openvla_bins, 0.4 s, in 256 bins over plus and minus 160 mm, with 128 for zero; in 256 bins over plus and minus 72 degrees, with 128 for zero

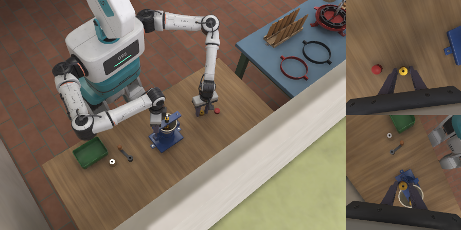R -79 53 1507, -4 49 87, 0 -87 49, 39. L 161 -13 1776, -4 49 87, -93 30 -21, 43. Base. Camera 1546, 4 -49 -87

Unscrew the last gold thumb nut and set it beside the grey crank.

128 128 128 126 150 167 78 128 128 128 128 128 128 86 128 128 128
